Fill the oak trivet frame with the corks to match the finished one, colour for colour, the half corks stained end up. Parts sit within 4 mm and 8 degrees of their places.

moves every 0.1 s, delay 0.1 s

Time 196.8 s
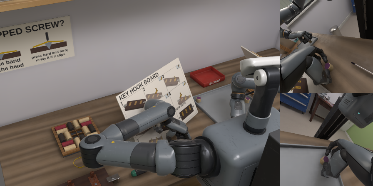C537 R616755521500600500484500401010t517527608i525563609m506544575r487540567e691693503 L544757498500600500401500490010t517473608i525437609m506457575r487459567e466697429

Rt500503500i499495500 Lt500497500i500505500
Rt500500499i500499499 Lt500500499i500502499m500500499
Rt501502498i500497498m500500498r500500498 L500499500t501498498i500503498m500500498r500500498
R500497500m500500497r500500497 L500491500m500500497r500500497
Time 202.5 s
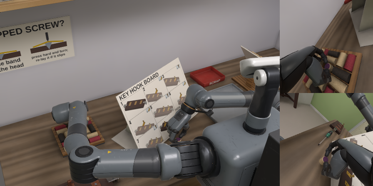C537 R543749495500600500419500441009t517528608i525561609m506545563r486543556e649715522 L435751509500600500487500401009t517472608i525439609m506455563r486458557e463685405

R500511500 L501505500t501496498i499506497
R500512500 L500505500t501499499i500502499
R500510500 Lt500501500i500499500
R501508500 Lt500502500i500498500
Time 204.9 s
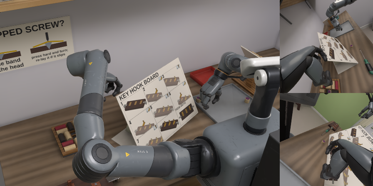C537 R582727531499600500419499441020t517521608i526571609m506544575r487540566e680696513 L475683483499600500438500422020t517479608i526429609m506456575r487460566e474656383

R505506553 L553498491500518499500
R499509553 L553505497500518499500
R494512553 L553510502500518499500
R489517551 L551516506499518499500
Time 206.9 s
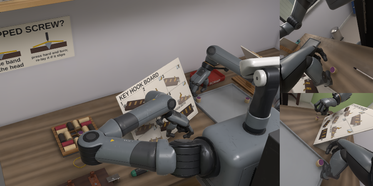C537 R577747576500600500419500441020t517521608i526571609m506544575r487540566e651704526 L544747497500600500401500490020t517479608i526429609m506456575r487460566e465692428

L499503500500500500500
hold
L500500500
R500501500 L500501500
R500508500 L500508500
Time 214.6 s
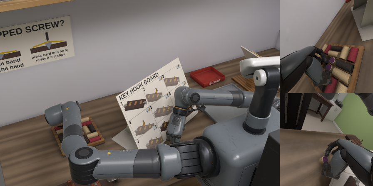C537 R543755495500600500459500409009t517528608i525561609m506545563r486543557e638716523 L428751506500600500488500401016t517477609i526434610m506456566r487458559e463686405

R500500500t500497500i500502500 L503461498500501500500t500500499i500498499m500500506r500501505
R500491500t500497500i500503500 L506456496500502500500t500501500i500498499m500499504r500500504e502480491
R501481501t500495500i501507500m500500502r500499501 L510454492500504500500m500499503e503476489
R508476506500504500500i501508500m500499505r500499505 L514454488500506500500m500500502
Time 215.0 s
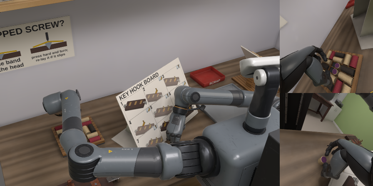C537 R543753495500600500459500409014t517524608i526564609m506545564r486543557e638716523 L430734504500600500486500401019t517478608i526430609m506456573r487460566e463680402

R516477512500509500500t500498500m500498507r500497507 L519457485500508500500
R522483517500514500500m500499507r500498507 L524460483500510500500
R526489520500518500500m500500506 L527464480500511500500
R528492522500519500500r500500503 L530468478499512499500
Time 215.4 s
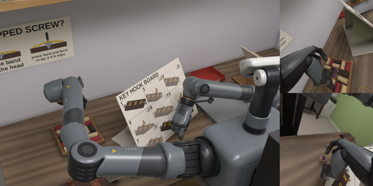C537 R552744502500600500442500419020t517521608i526571609m506543573r487540565e651712523 L441714497499600501471501404019t517478608i526429609m506456575r487459566e467668393

R530493523500519500500 L534472477499512499500
R530495524500519500500m500500501 L536475478500513499500
R531496525500519500500 L538479479500514499500
R531496525500519499500 L541483480499515500500
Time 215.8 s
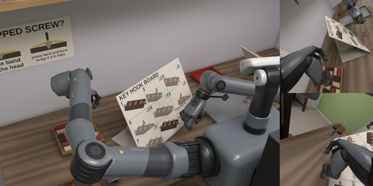C537 R565742512499600500421500439020t517521608i526571609m506544575r487540567e669707517 L456703487500600501454501411019t517478608i526429609m506456575r487459566e472659384

R531496525500519499500e537479482 L543485481499515500500
R532497526500519500500e535475480 L545489484499515499500
R533497526500519500500e532476478 L547492486500516499500
R532498526500519500500e529476477 L548496490500516499500
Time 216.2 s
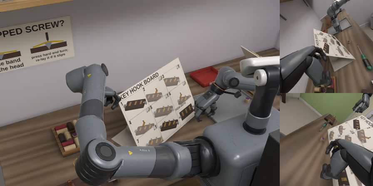C537 R577740522500600500408500461020t517521608i526571609m506544575r487540567e681700511 L473698481499600500437500422019t517478608i526429609m506456575r487459566e477653380

R532498526500519500500e527472476 L548499494499516499500
R533498526500519500500e522469476 L548503498499516499500
R533499527500519499500e518465477 L548506501500516499500e490508510
R533500527500519499500 L548509504500515500500
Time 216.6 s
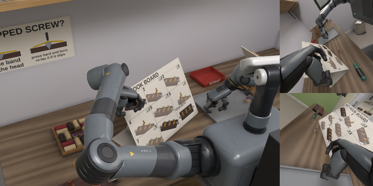C537 R593739535500600500400500493020t517521608i526571609m506544575r487540567e695684498 L497698479500600500419500442019t517478608i526429609m506456575r487459566e476653380

R532500527500519500500 L546513507500515500500
R533499527501519500500 L544516511500514499500
R532500526501519500500 L543519513500514499500
R531500525500519499500 L541522514500513499500
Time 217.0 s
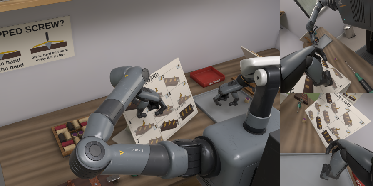C537 R607740547499600500402499522020t517521608i526571609m506544575r487540567e694659490 L517705484500600499408499461019t517478608i526429609m506456575r487459566e467663394

R532500527500519499500 L538524515501512499500
R533501528501519500500 L536528516501511500500
R534502527501519500500 L535531516501511500500
R533503525500519500500 L531534514501510500500
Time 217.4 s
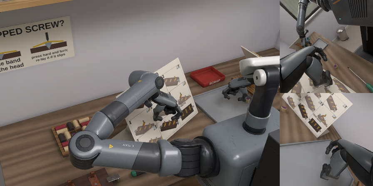C537 R621740559500600500413500549020t517521608i526571609m506544575r487540567e688646487 L533717491500600499402500478019t517478608i526429609m506456575r487459566e463677413

R532503524500519499500 L526538513501509499500
R531504525500519499500e487488503 L521542512500507499500e504524528
R529505524500519500500 L517543510500505500500
R526507521501517500500 L512541506
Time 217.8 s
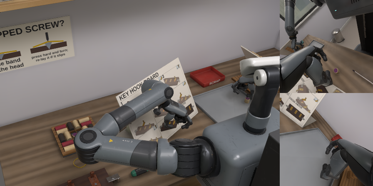C537 R633742568500600499428500569020t517521608i526571609m506544575r487540567e685643488 L542733495500600499401500488019t517478608i526429609m506456575r487459566e464686424

R522507518501514499500 L507536503
R516509512500509499500 L502528501
R511510509500504500500 L501520501
R507507505 L500510501
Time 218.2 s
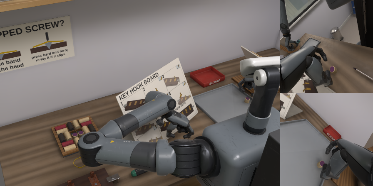C537 R641745575500600499441501581020t517521608i526571609m506544575r487540567e680641491 L544747497500600499401500490019t517478608i526429609m506456575r487459566e465694428

hold
hold
hold
hold
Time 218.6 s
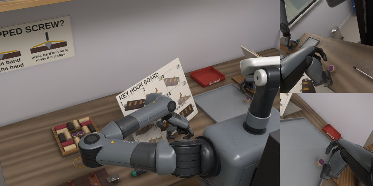C537 R643747576500600500441500581020t517521608i526571609m506544575r487540567e681643492 L544749497500600499401500490019t517478608i526429609m506456575r487459566e466695428

hold
R500509500 L502508500
R500517500 L503516500
R500519501 L502518500
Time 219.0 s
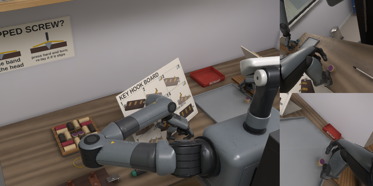C537 R643750576500600500441500581020t517521608i526571609m506544575r487540567e680644494 L545752497500600499401500490019t517478608i526429609m506456575r487459566e466697429

R500515501t501503500i500497500 L500515500t500497500i500503500
R500509500t500505500i499495500 L500509500t500495500i500505500
R500504499i499495500 L500504500
Ri500495500 Lt500497500i500505500
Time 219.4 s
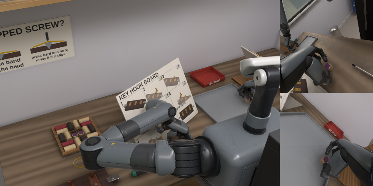C537 R643755576500600500441500581014t517525608i526567609m506544575r487540567e679645497 L545756497500600499401500490013t517474608i526433609m506456575r487459566e466699429

Ri499495500 Li500505500
R500500500t500502500i499495500 L500500500t500498500i500505500
Rt500503500i499495500 Lt500498500i500505500
Rt500500499i500499499 Lt500500499i500501499
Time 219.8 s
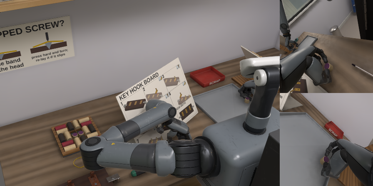C537 R643755576500600500441500581010t517527608i525562610m506544575r487540567e679645497 L545757497500600500401500490009t517473608i525438609m506456575r487459566e466699429

R500499500t501502498i500497498m500500499r500500499 L500499500t500498498i500503498m500500498r500500499
R500492500t501503498m500500497r500500497 L500491500i500502498m500500497r500500497
R500482499t501504499i500496499 L500480500t501496499i500504499m500500497
R496471496500498500500t501504499i500495498m500500497r500500497e506490484 L499467499t501496499m500500497r500500497e497482499
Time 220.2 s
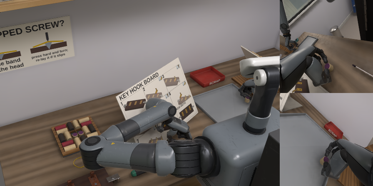C537 R643752576500600500441500581009t517528608i525562609m506544573r487540565e679645496 L545754497500600499401500489009t517472607i525438609m506456572r487459564e466698429

R491465492500495500500t500505498i499493497m500500497r500500497e508489481 L498457498t501495499i500506498m500500497r500500497e496478498
R485468488500490500500t501506498m500500497r500500497e513496480 L494451497500499500500t501494498i500507497m500500497r500500497e496476494
R479475483500485500500e516504483 L491449495500498500500e496475490
R476482480499483500500i499492496m500500497r500500497 L487449494500496500500t501493497m500500497r500500497e495474485
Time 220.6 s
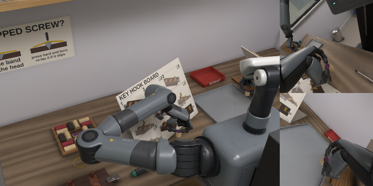C537 R636738571500600501430499572009t517528608i525561609m506544569r487540561e685642487 L543732496500600500401500488008t517472608i525439609m506456569r487459560e464687426

R475485479499483500500e506502496 L482449492499493500500e496473479
R473488478500483500500t501507497m500500497r500501498e508506495 L477451490499491500500m500500497r500499498e497473474
R472490477500482500500e509510496 L473455489499491500500e499474469
R472491478500482500500m500501498r500501499 L470457488499490500500m500499498r500499499
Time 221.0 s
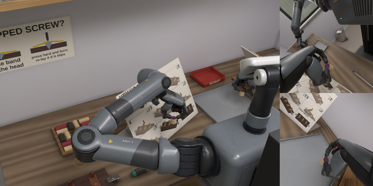C537 R625732562500600501414500551008t516528608i525561609m506544566r487541558e689644484 L533710492500600500403500476008t517472608i525439609m506456565r487459558e463675415

R472492478499483500500 L466460488499488500500
R471494477499483500500 L461464488499487500500
R471495476500482500500m500500499r500501499 L458467488499487500500m500500499r500499499
R470496476500482500500 L455471489500486500500
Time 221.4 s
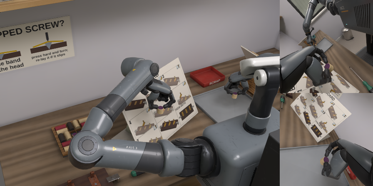C537 R612730551500600501404500526009t516528608i525561609m506545564r487542557e691649486 L517694486500600500409500458009t517472608i525439609m506455564r487458557e466664397

R470497476499483500500 L453474491500485500500
R471498477499483501500 L451479494499484500500
R471499477499483501500 L448484498499483500500
R470499477500483500500 L447490502499483501500
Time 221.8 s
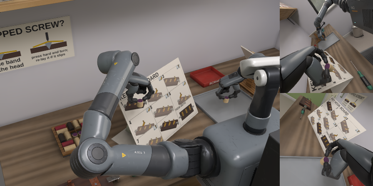C537 R600728541500600500400500500009t516528608i525561609m506545564r486542557e696667493 L496684483501600500422501438009t517472608i525439609m506455563r486457556e472657385

R469500476500483500500 L446495506500483501500
R469501476500482500500 L446501511500482500500
R470501476499482500500 L447505515500482500500
R470502476499483500500 L450511519500483501500
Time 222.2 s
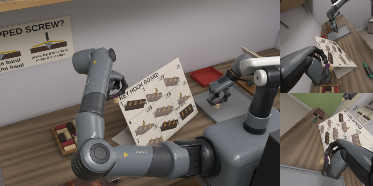C537 R587728530500600500403500474009t516528608i525561609m506545564r486542557e691686504 L473684487501600500441501419009t517472608i525439609m506455563r486457556e472658386

R470503476500483501500 L453517522500484501500
R470504476500483501500 L457522525500484501500
R470505476500483500500 L460527527500485501500e490515520
R470505476499482500500 L464531527500486501500
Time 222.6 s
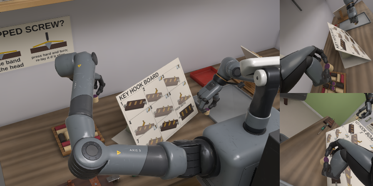C537 R573730520500600500413500450009t516528608i525561609m506545564r486542557e678697515 L453693497501600499462500408009t517472608i525439609m506455563r486457556e467665394

R471506476499482500500 L467534527501487501500
R471507476500483500500 L471539526501488501500
R471508477500483501500 L475543524501490501500
R471510477500483501500 L479547521501491500500
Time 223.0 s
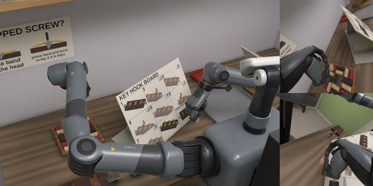C537 R561733509500600500430500429009t516528608i525561609m506545564r486542557e662704522 L439709507500600500479500402009t517472608i525439609m506455563r486457556e464673403

R472512477500483500500 L482549519500492500500
R473515477500483500500 L486551515500494501500
R474517478500483501500 L490552512501496501500
R477521481500486501500e468507502 L495548508
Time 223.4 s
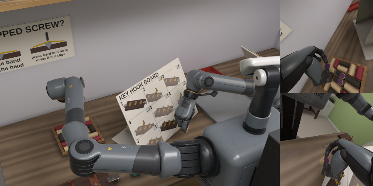C537 R549740499500600500451500413009t516528608i525561609m506545564r486542557e645709525 L432731513501600499488500401009t517472608i525439609m506455563r486457556e463682409

R481523485500490501500 L498542505
R489521491500495500500t503507497r500501500 L499531503
R495517496 L500522502
R499510499 L501511501e500502502
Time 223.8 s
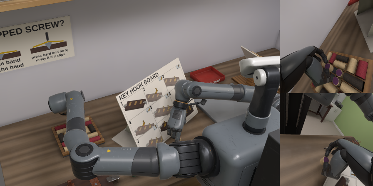C537 R543748495501600500459500409009t517528608i525561609m506545564r486543557e638711525 L431744515500600500488500401009t517472608i525439609m506455563r486457556e463687410

Le500499500
hold
hold
L500505500
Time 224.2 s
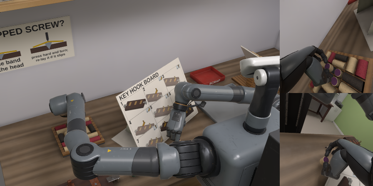C537 R543749495500600500459500409009t517527608i525561609m506545564r486543557e638712525 L431746515500600500488500401009t517472608i525439609m506455563r486457556e463688411

L500509500
L500510499
L500508500
L501506500
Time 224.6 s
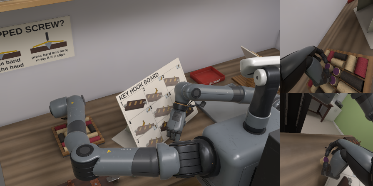C537 R543749495500600500459500409009t517527608i525561609m506545564r486543557e638712525 L431750515500600500488500401009t517472608i525439609m506455563r486457556e463690411

L501504500
hold
hold
hold
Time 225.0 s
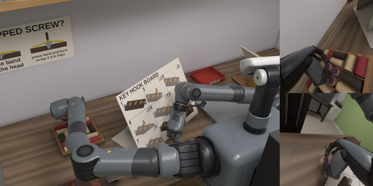C537 R543749495500600500459500409009t517527608i525561609m506545564r486543557e638712525 L431751515500600500488500401009t517472608i525438609m506455563r486457556e463690411

hold
R500505499 L501503500
R500511499 L500505500t501495498i500506497
R500512500 L500505500t500498499i500502499
